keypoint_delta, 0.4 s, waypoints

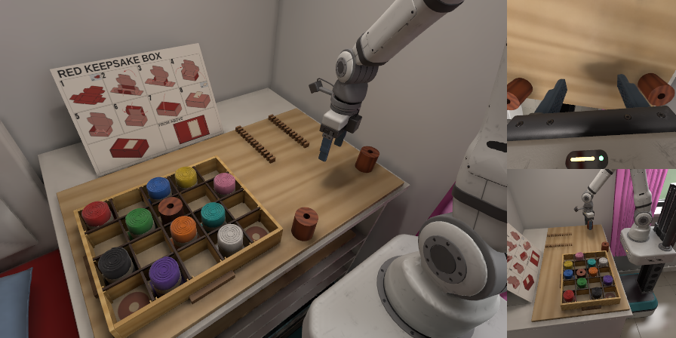R 230 458 582, 0 100 -1, 64 1 77, 76. Base. Camera 593, 3 68 73, 100 -5 0

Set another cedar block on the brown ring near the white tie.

R644522564490501509509500492 B500500500
